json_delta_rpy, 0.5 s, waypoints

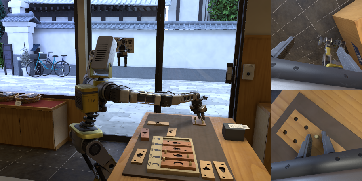R 682 -363 882, 52 6 -85, 12 -99 0, 26. L 432 377 1220, 0 0 -100, 0 -100 0, 110. Base. Camera -669 -1504 1403, 55 82 -19, 83 -55 2

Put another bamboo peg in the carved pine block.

{"right": {"position": {"x": 0.0, "y": -0.1, "z": 10.6}, "rotation": {"roll": 0.0, "pitch": 0.0, "yaw": 0.4}, "grip": 0.00}, "base": {"forward": -0.3, "left": -0.1, "turn_left": 0.0}}
